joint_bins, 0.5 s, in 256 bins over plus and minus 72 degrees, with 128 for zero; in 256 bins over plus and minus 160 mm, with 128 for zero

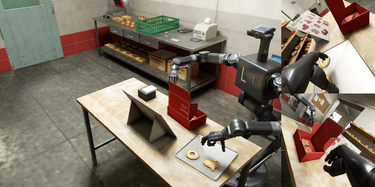R joints 46 73 -43 90 131 -54 -65, 489 -335 973, 22 36 -91, 48 77 42, 10, tips 15 34 124, 21 59 125, 4 59 125, -12 60 121, -27 62 110. L joints 68 60 -67 85 98 -57 -33, 534 306 905, 1 -2 -100, -64 77 -2, 96, tips 15 12 123, 24 -106 124, 6 -106 125, -10 -40 66, -21 -39 60. Torso joints 290. Base. Camera 1229 1161 1879, -25 -83 -50, -95 31 -4

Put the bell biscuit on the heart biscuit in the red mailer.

128 128 128 128 128 128 128 24 128 128 128 128 128 128 128 128 128 128 128 128 128 128 128 131 118 130 92 140 118 96 255 128 128 128 128 128 128 128 128 128 128 128 128 128 128 128 128 128 128 128
